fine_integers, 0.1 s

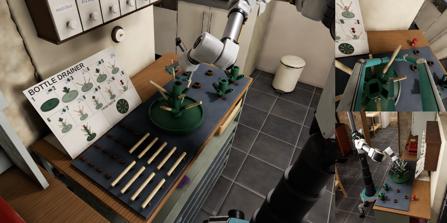R 503 -365 189, 47 -53 -70, -84 -52 -16, 19, tips 0 -11 199, 16 9 199, -16 10 200. Camera 333 480 723, 17 -73 -66, -97 -23 0
50302,-36503,18865,23152,-13893,10724,1903,0,-1102,19896,1588,932,19924,-1554,971,19965

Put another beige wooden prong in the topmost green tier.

49993,-35706,18086,23153,-13888,10724,429,0,-331,19631,1630,406,19865,-1572,510,19918
